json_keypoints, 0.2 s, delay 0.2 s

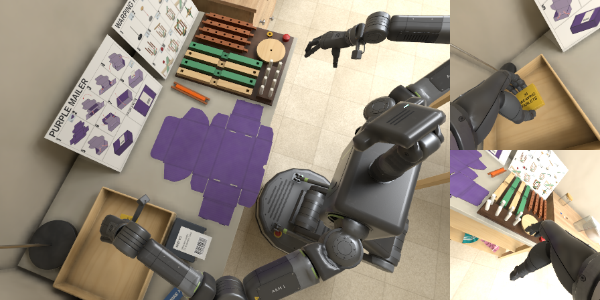R 306 -421 165, 0 0 -100, 100 0 0, 96, tips 15 -12 123, 21 106 124, 4 106 125, -13 107 122, -28 104 102. L 658 453 122, -1 1 -100, -98 -18 0, 52, tips 15 -12 124, 20 -79 125, 4 -79 125, -13 -79 121, -28 -74 109. Base. Camera 350 329 999, 14 -28 -95, -89 -45 0
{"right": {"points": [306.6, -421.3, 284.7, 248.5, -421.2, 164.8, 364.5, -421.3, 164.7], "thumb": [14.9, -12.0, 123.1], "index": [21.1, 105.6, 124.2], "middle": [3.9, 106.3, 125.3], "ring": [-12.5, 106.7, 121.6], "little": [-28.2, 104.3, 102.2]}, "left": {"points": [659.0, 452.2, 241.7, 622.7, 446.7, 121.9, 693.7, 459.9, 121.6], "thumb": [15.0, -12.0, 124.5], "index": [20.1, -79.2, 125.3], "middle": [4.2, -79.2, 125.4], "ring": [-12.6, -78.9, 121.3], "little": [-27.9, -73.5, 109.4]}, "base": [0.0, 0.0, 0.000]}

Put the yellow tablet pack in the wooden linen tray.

{"right": {"points": [306.4, -421.2, 284.8, 248.5, -421.1, 164.7, 364.5, -421.2, 164.8]}, "left": {"points": [684.4, 428.8, 242.5, 656.0, 426.6, 122.4, 713.2, 433.4, 122.6], "thumb": [15.0, -40.0, 118.5], "index": [21.2, -62.2, 122.3], "middle": [4.8, -69.8, 123.4], "ring": [-12.2, -76.1, 121.2], "little": [-27.9, -73.4, 109.4]}, "base": [1.9, -16.4, 0.058]}
